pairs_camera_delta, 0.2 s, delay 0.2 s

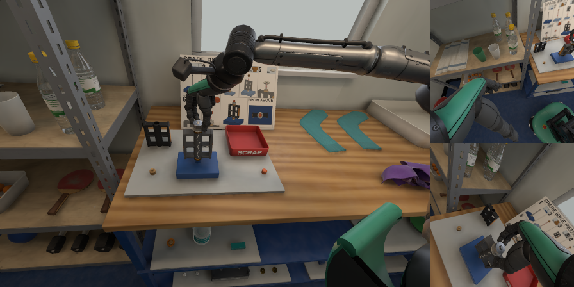R -44 -56 480, -7 79 61, -57 -54 62, 30, tips 14 23 124, 24 68 125, 7 67 125, -10 43 56, -22 42 51. L -468 8 67, 34 81 47, 35 36 -87, 96, tips 15 12 123, 21 -106 124, 4 -106 125, -13 -107 122, -28 -104 102. Base. Head -28 32. Camera 1289, 7 -78 -63

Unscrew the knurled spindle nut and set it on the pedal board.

R: position x=-1 y=-1 z=+1 rotation rx=-3.5 ry=+40.5 rz=+30.9 grip=+1 thumb thumb_x=+1 thumb_y=+1 thumb_z=+0 index index_x=+0 index_y=+1 index_z=+0 middle middle_x=+0 middle_y=+3 middle_z=+0 ring ring_x=+0 ring_y=-2 ring_z=+6 little little_x=+0 little_y=-2 little_z=+5 | L: position x=+0 y=+0 z=+0 | base forward=+0 left=+0 turn_left=+0.0
